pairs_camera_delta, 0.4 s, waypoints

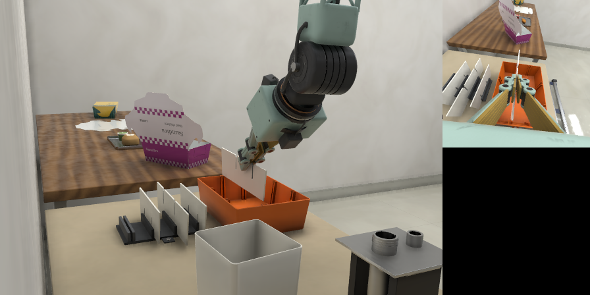R 60 29 1003, -31 47 83, 92 -7 39, 1. Camera 396, 1 -98 -22

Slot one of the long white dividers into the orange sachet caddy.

position x=+0 y=+18 z=+2 rotation rx=-0.1 ry=-0.3 rz=+0.2 grip=-1
